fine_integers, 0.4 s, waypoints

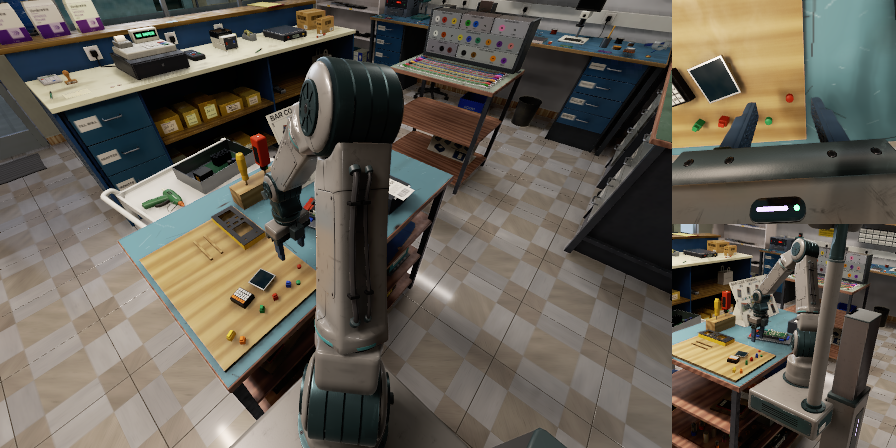R 442 -177 91, 2 2 -100, 5 -100 -2, 60. Base. Camera -18 93 703, 51 -49 -70, -69 -72 0
44173,-17703,9145,-31246,-814,-286,5957,0,0,0

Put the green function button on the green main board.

41036,-7948,8954,-30202,-8371,-89,5957,8,0,3
